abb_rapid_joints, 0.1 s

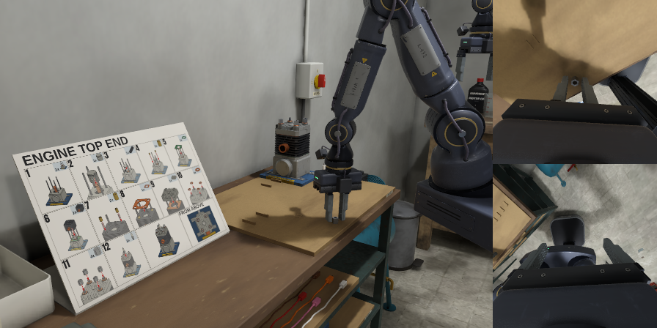R joints -14 5 20 99 -18 88 36, 340 -124 1210, 0 0 -100, 0 -100 0, 110. L joints 62 15 -9 132 -19 16 -55, 150 452 882, -1 0 -100, -5 -100 0, 26. Torso joints 574. Base. Camera -724 959 1298, 92 -28 -27, -29 -96 0
T_ROB_R: MoveAbsJ [-14.0,5.0,19.7,98.9,-18.2,88.1,36.4], vmax, fine, tool0;
T_ROB_R: g_MoveTo 110.0;
T_ROB_L: MoveAbsJ [61.6,14.6,-8.6,131.9,-19.0,15.5,-54.8], vmax, fine, tool0;
T_ROB_L: g_MoveTo 25.6;
Set_torso [573.9];
Set_base [0.0,0.0,0.0];

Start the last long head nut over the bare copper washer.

T_ROB_L: MoveAbsJ [62.3,15.4,-8.3,131.9,-18.7,14.7,-55.1], vmax, fine, tool0;
